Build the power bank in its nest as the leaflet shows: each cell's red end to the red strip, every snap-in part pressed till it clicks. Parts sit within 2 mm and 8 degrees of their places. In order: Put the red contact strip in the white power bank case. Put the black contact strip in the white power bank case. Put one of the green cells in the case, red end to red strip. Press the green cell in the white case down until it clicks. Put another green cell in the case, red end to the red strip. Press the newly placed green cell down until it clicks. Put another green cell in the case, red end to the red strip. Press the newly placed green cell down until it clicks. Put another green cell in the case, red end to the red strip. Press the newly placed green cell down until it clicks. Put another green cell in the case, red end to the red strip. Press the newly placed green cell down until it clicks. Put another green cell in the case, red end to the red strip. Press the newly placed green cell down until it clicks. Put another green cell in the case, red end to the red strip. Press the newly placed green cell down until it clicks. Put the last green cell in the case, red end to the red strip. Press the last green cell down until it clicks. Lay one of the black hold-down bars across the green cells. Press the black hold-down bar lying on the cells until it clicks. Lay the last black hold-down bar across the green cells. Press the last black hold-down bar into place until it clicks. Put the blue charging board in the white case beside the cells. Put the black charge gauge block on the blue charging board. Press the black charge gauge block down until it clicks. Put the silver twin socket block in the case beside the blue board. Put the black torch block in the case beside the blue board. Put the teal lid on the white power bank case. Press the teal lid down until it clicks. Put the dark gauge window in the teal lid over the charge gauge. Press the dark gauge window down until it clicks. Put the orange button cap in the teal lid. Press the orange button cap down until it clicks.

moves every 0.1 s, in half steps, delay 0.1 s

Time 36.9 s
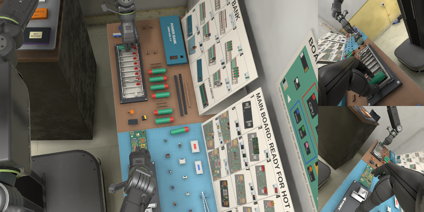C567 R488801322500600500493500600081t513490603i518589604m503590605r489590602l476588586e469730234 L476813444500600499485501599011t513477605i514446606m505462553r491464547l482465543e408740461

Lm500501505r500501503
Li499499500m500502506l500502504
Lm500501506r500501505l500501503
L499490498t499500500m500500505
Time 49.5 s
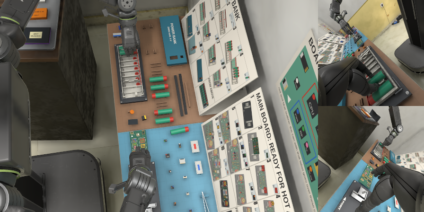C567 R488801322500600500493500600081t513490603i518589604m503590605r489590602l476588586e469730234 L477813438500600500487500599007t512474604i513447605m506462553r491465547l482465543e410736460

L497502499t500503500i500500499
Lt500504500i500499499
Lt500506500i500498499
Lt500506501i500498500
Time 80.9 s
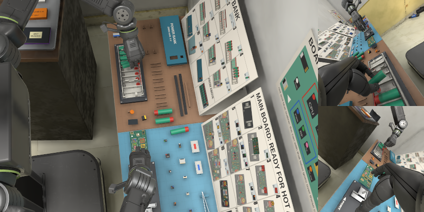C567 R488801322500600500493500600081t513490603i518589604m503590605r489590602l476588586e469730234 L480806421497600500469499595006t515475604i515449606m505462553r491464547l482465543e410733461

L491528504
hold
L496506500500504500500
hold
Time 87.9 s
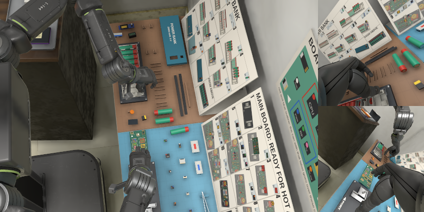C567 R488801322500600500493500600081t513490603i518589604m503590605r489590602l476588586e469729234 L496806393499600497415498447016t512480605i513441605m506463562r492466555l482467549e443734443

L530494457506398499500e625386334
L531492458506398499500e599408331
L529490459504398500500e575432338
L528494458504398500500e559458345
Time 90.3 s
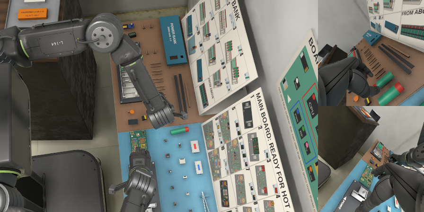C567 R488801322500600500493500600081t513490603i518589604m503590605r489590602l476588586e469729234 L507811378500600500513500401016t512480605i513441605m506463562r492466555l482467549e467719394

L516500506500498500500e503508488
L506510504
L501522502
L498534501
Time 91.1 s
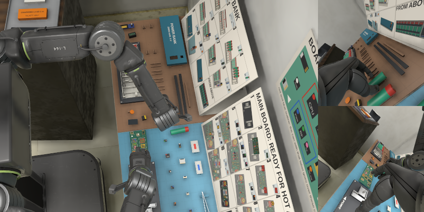C567 R488801322500600500493500600081t513490603i518589604m503590605r489590602l476588586e469729234 L510817379500600500514500401011t512476605i513443605m506463562r492466555l482467550e468725392

Lt500500499i500505500
Lt500501500i500505500
Li501505500
Lt501493499i501504499l500500499
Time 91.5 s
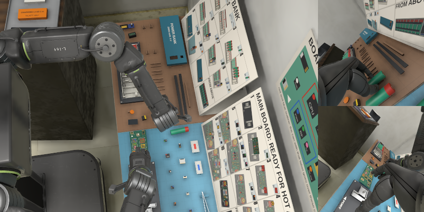C567 R488801322500600500493500600081t513490603i518589604m503590605r489590602l476588586e469729234 L510818379500600500514500401009t512477605i513448606m506463562r492466555l482468550e468726392

Lt501486497i501508497m500500498r500500498l500500498
Lt502482494i502512495m500500497
Li502513495r500500497l501500498
Lt501483495i502514495m500500497l501500498
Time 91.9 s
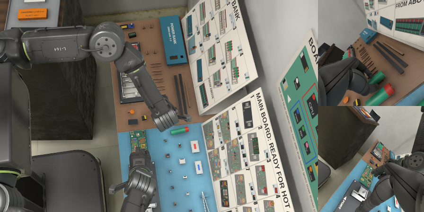C567 R488801322500600500493500600081t513490603i518589604m503590605r489590602l476588586e469729234 L510818379500600500514500401006t513474604i513448605m506463560r492467554l482467549e468726392

Lt501484495r500500498
L498496501m500500497r500500498l500500498
L498478501
L497454504500502500500m500500497r500500498l500500498
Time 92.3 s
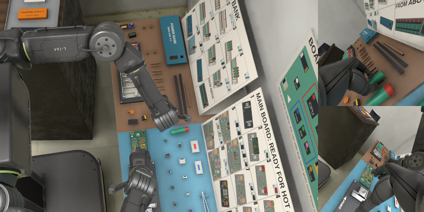C567 R488801322500600500493500600081t513490603i518589604m503590605r489590602l476588586e469729234 L510817379500600500514500401006t512474604i513448605m506463557r492467551l482467546e468726392

L493432508500510500500
L488422512500524500500m500500498r500499498l500499498e484428523
L481438520500548500500
L473462531500570500500m500499498
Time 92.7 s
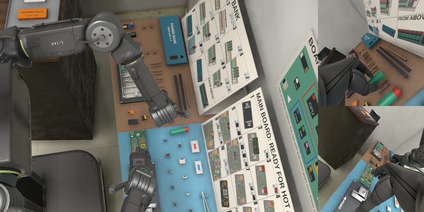C567 R488801322500600500493500600081t513490603i518589604m503590605r489590602l476588586e469729234 L509808380500600500507500400006t512474604i513448605m506463554r492466549l482467544e467719395

L467482538500588500500e470458581
L464492541500596500500t502484495r500499499l500499499e464478606
L462496540500600500500e458490616
L462498540498600501500e446506632
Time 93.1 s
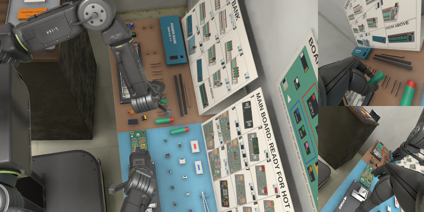C567 R488801322500600500493500600081t513490603i518589604m503590605r489590602l476588586e469730234 L505805386500600500461500408006t512474604i513448605m506462553r492465548l482466543e463710405

L461498539498600501500e431532648
L461498539497602499500i503515495r499499499l500499500e411554662
L462498540499602498500e393570660
L463498542498602496500e376576648
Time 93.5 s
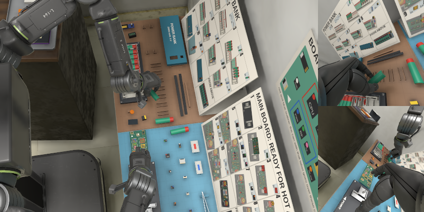C567 R488801322500600500493500600081t513490603i518589604m503590605r489590602l476588586e469729234 L499805392499600500418499443006t513473604i513448605m506462553r492465547l482465543e453713428

L463500544499600498500e364576632
L464498546499600498500e358574610
L463498547499602498500e362564586
L463498549499602498500e374548565
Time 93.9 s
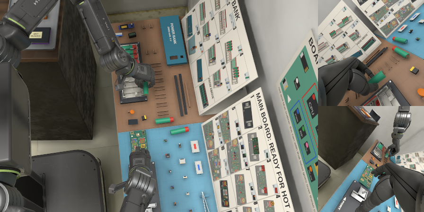C567 R488801322500600500493500600081t513490603i518589604m503590605r489590602l476588586e469729234 L493805398498600500400498496006t512473604i514448606m506462553r491464547l482465543e433724450

L464500546498602496500e396538543
Re501500502 L466498545496600497500e423518528
L470498543496598497500e442518519
L472496542496598497500t503485495
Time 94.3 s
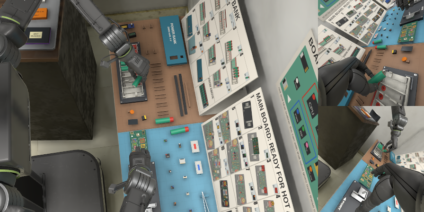C567 R488801322500600500493500600081t513490603i518589604m503590605r489590602l476588586e469729234 L487805406498600501413498550006t512473604i514448606m506462553r491464547l482465543e415731459

L472496542495598498500
L470496539495600498500
L470500534494596501500
L473508531496588500500
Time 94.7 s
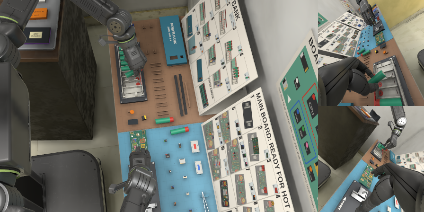C567 R488801322500600500493500600081t513490603i518589604m503590605r489590602l476588586e469729234 L483805413499600501451498587006t513473604i514448606m506462553r491464547l482465543e410734460

L479520521496566502500
L486532513496542502500
L492528506498522501500
hold
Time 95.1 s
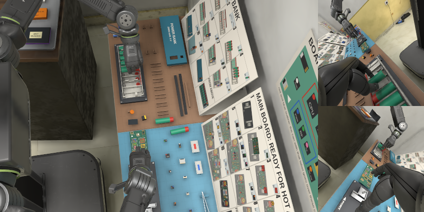C567 R488801322500600500493500600081t513490603i518589604m503590605r489590602l476588586e469729234 L480809417499600500484500599006t513474604i514448606m506462553r491464547l482465543e413736460

L496506500500504500500
hold
hold
L499498498
hold
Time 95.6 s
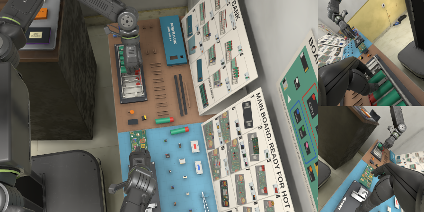C567 R488801322500600500493500600081t513490603i518589604m503590605r489590602l476588586e469729234 L479810417499600500487500599006t513474604i514448606m506462553r491464547l482465543e414737459

hold
hold
L500498496
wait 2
Lt503485495
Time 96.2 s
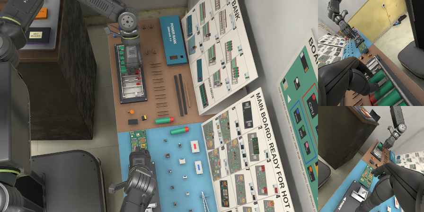C567 R488801322500600500493500600081t513490603i518589604m503590605r489590602l476588586e469729234 L480810416499600500487500599006t513474604i514448606m506462553r491464547l482465543e415737459

hold
hold
hold
hold
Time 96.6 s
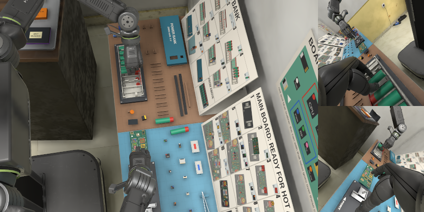C567 R488801322500600500493500600081t513490603i518589604m503590605r489590602l476588586e469729234 L480810416499600500487500599006t514474604i514448606m506462553r491464547l482465543e415737459

L498502496
L498506496
L499512498
L497514499t502489497i501512496
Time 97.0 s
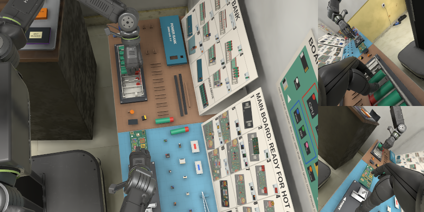C567 R488801322500600500493500600081t513490603i518589604m503590605r489590602l476588586e469729234 L480811416499600500487500599006t514474605i514448606m506462553r491464547l482465543e415737459

L497512499t501496499i500504499
Lt500501500i500499500
Lt500502500i500499500
Lt500503500i500499500
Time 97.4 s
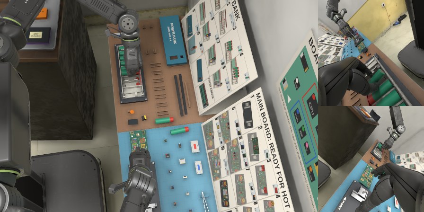C567 R488801322500600500493500600081t513490603i518589604m503590605r489590602l476588586e469729234 L480813416499600500487500599007t515474604i514446606m506462553r491464547l482465543e416738459

Lt500504500i500499499
Lt500506500i501498499
Lt500507501
L498498501t500508501i500498500
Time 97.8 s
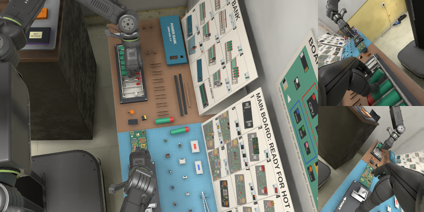C567 R488801322500600500493500600081t513490603i518589604m503590605r489590602l476588586e469729234 L480813416499600500487500599009t515474603i514444605m506462553r491464547l482465543e416738459

L498490501t500509501i500499500
L498482501501500497500t498503501i498500500m499501510r501502509l501503507
L499478503t498499501i498503500e495488503
L498478501r500501507e495484503
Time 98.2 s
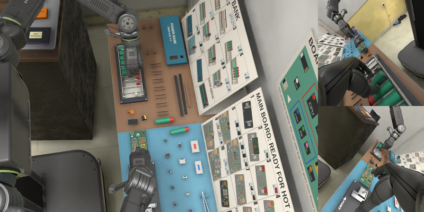C567 R488801322500600500493500600081t513490603i518589604m503590605r489590602l476588586e469729234 L480812416499600500487500599013t514478604i514443605m505463557r492466551l482467546e415738459

Lt499495500i499504500
Lt500495500i500505500
Li501505500
Lt500498499i500503499
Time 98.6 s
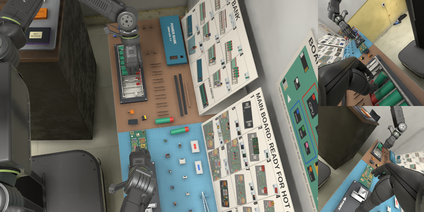C567 R488801322500600500493500600081t513490603i518589604m503590605r489590602l476588586e469729234 L480809416500600500487500599005t513472604i513447605m505463562r491466555l482468550e414736459

Lt500492498i501508498m500500498r500500498l500499499
Lt500496500i500504500m501500500r501500500l500500501
Lt500498501i500502501r500500501
Lt500499501i500501501m500500501r500500501l500500501
